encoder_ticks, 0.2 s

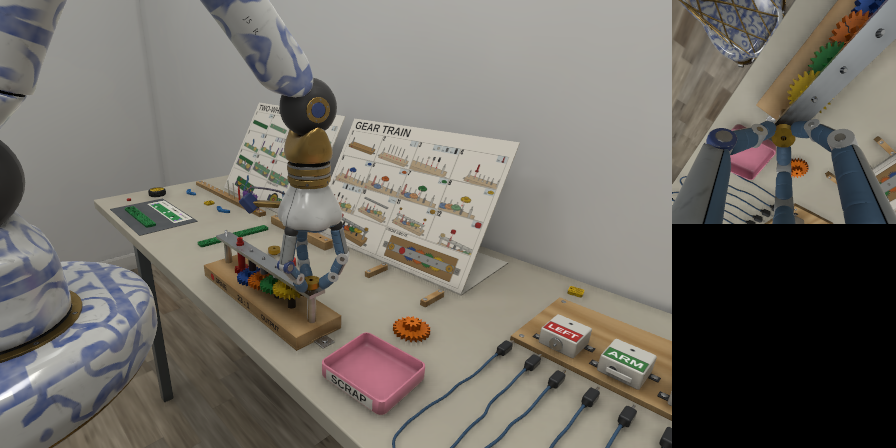R joints 15 22 -2 122 1 35 -26, 423 -106 99, 0 0 -100, 99 16 0, 21, tips 0 -19 146, 16 9 146, -16 9 147. Torso joints 536. Base. Camera 65 -558 415, 62 69 -37, 74 -67 1
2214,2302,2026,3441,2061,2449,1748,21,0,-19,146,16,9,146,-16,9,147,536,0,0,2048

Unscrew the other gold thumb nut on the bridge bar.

2282,2306,2102,3438,2013,2454,1476,6,0,-10,142,3,3,140,-3,1,140,537,0,0,2048
